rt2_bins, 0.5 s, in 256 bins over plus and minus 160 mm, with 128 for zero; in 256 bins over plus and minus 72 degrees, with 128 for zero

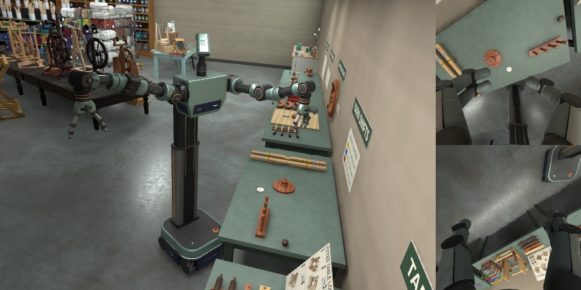R 263 -812 596, 0 0 -100, 0 100 0, 126, tips 0 -75 146, 12 74 147, -12 74 147. L 694 204 521, 0 3 -100, 9 -100 -2, 55, tips 0 37 135, 12 -35 136, -12 -35 136. Base. Camera 1572 -1245 1170, -66 62 -43, 66 75 5

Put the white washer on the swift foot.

0 128 128 128 128 128 128 0 128 128 128 128 128 128 128 128 128 121 119 43 129 127 135 142 128 128 128 128 128 128 128 128 128 128 128 128
